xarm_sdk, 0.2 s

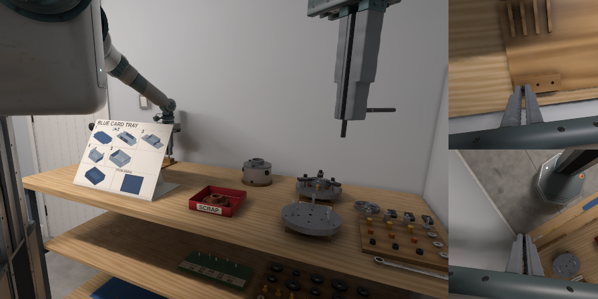R 426 -357 371, 0 0 -100, -6 100 0, 4. L 382 803 64, 0 0 -100, -70 71 0, 9. Base. Camera 167 -599 390, 35 91 -21, 93 -36 1
right.set_servo_cartesian([425.8, -356.7, 371.0, -179.8, -0.2, -176.3])
right.set_gripper_position(29)
left.set_servo_cartesian([381.7, 803.2, 63.8, 179.9, -0.2, -135.3])
left.set_gripper_position(57)
base.move(0.0, 0.0, 0.0)

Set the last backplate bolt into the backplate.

right.set_servo_cartesian([425.6, -357.0, 371.0, -179.8, -0.2, -176.3])
right.set_gripper_position(0)
left.set_servo_cartesian([381.6, 803.1, 87.3, 179.9, -0.1, -135.2])
left.set_gripper_position(3)
base.move(-0.1, 0.0, 0.0)
